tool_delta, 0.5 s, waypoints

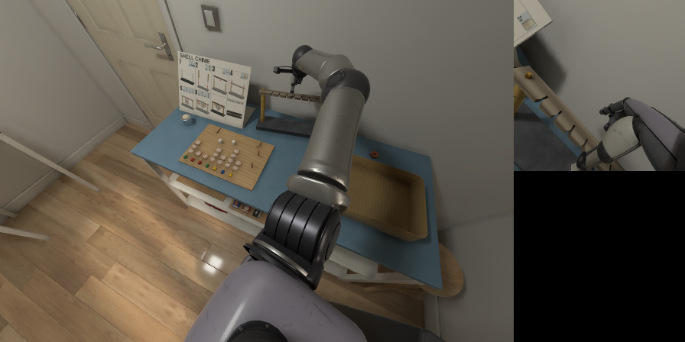R 161 450 715, -1 100 5, 24 -5 97, 58, tips 12 -10 103, 14 86 105, 4 37 66, -8 34 55. Base. Head -55 58. Camera 1492, 0 85 53, 100 0 0

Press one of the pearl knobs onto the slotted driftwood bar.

R529495481497505508480t501516501i499490500m501500497r500500500 B500500500
